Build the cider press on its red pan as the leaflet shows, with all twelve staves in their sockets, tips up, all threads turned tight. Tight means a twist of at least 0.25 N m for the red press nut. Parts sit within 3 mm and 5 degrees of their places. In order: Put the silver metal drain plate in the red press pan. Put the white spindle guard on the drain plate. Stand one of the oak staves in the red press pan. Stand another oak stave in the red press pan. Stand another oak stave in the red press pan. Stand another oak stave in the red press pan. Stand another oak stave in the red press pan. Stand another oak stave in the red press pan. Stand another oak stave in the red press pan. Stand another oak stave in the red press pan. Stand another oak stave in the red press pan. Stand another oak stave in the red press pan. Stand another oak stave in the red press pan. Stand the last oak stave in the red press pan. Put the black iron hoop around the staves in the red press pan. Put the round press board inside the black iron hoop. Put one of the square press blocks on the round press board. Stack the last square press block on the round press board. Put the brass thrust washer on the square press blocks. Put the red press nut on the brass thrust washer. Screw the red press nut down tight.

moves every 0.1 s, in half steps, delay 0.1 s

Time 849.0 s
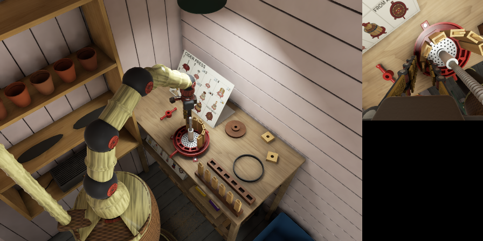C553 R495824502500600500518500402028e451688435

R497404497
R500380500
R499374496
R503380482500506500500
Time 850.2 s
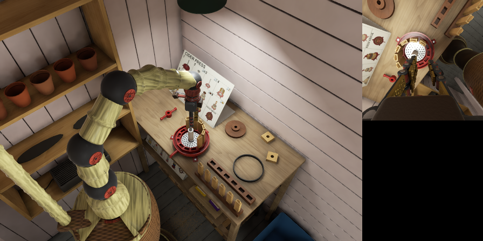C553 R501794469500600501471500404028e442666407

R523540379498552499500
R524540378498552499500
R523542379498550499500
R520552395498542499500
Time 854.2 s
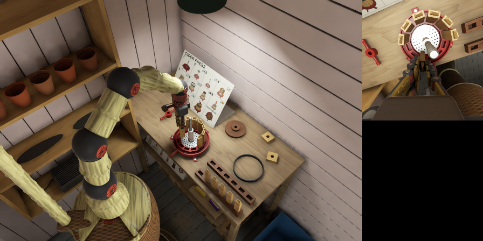C553 R486815486500600499545499411013e443675421

R502514559504462501500
R500516525504480501500
R498512508
hold
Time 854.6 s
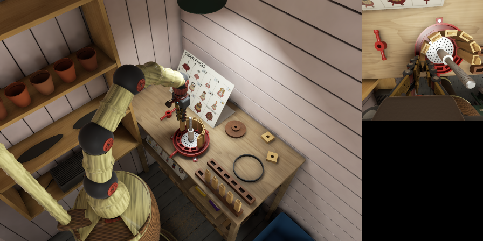C553 R487818498500600500565500424013e445680430

Re500518506
hold
hold
hold
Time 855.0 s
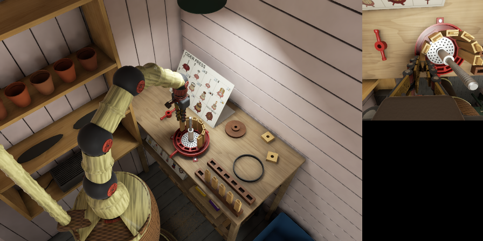C553 R486819498500600500565500424013e445681430

R499500497
R499502496
R499504496
R499504496
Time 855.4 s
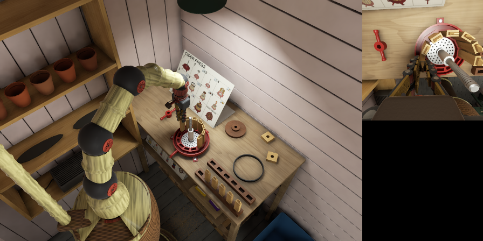C553 R487820498500600500565500424013e445682430

R499506497
R497508497
R497508497
R499510497
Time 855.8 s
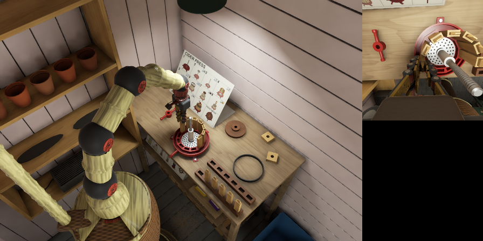C553 R487822498500600500565500424013e446683431

R499508497
R499508497
R499508497501500498515
R499508497
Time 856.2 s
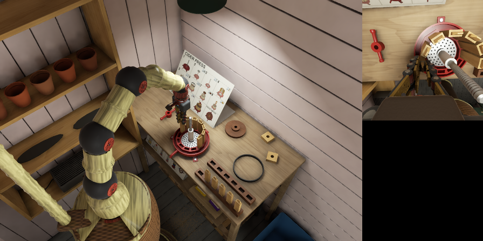C553 R487824498500600500565500424013e447684432

R499506497
R499500497500500500500
hold
hold
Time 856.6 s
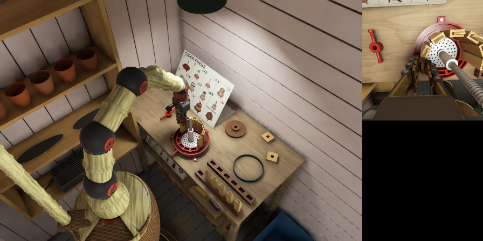C553 R487826498500600500565500424022e447685432

hold
hold
hold
hold
hold
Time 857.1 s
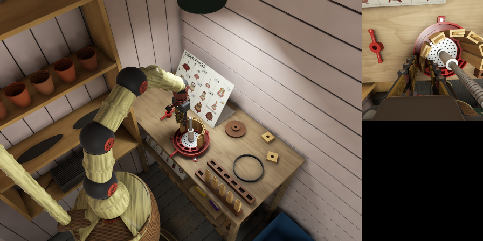C553 R487826498500600500565500424028e447685432

R499480497
R499458497
R498422499
R497396497
R499372497
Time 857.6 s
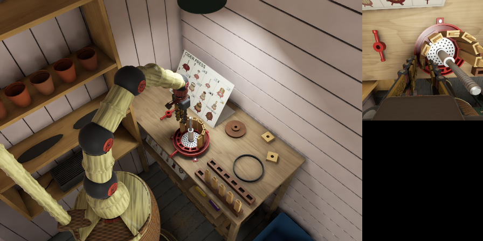C553 R487819498500600500565500424028e445681429

R500366492500496500500
R507380477500486500500
R518406455497474501500
R532448424497456501500
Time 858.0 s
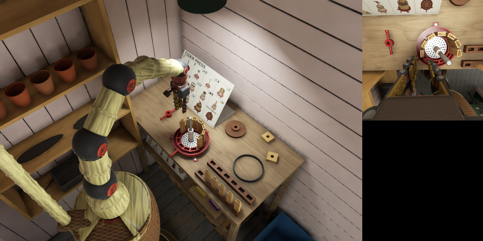C553 R487794496501600501568500426028e439670419

R543486398499442502500
R549518379499432502500
R550532375500430500500
R549538377498428499500
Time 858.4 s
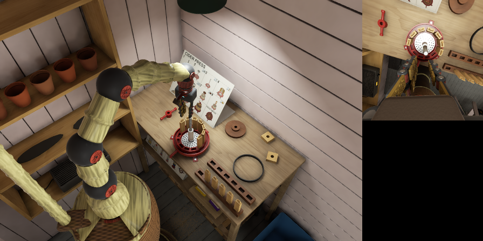C553 R495789478499600501590501456028e439665408

R547538376499428497500
R549538377499426497500
R549538377499428497500
R550538375498428499500
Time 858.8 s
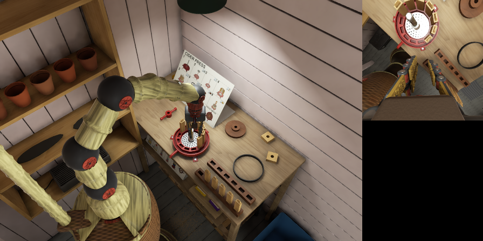C553 R505797453500600501600500505028e442664399

R549540379500428500500
R543550390501436498500
R537558409499446497500
R523560440497466497500
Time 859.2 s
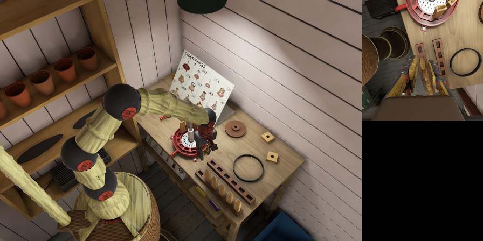C553 R514807429499600501586500551028e448666392

R510554469499482497500
R501538490499494497500
R497522497
hold
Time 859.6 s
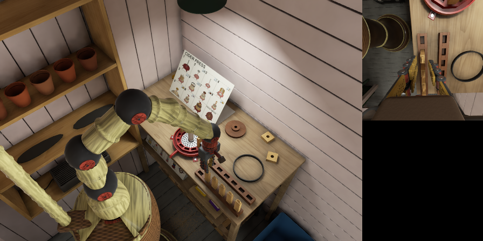C553 R517818421499600501576500565028e455670392

hold
hold
hold
hold
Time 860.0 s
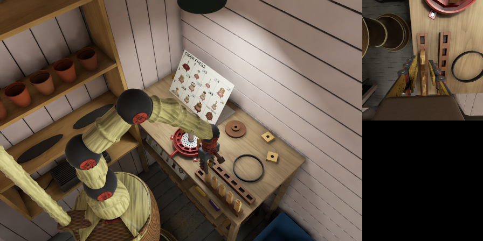C553 R517819421500600500576500565028e455671392

R501510496
R502524494
R500540494
R499546496500500500472
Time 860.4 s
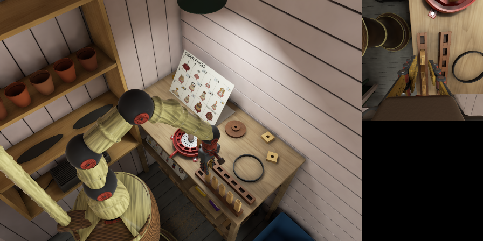C553 R518821421500600500576500565028e457672393

R497544497
R497532497
R497516497
R497504497
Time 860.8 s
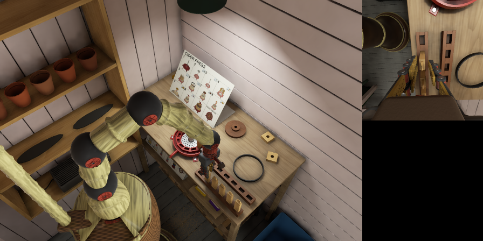C553 R518830421500600500576501565028e462677395

hold
hold
hold
hold
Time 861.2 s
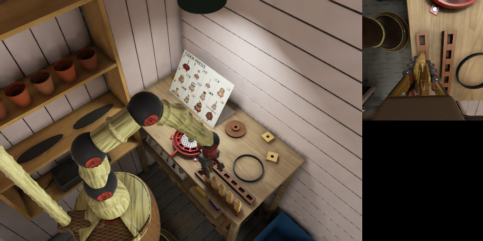C553 R518831421500600500576500565014e462677395

hold
R499478497
R496456499
R494420505500502500500
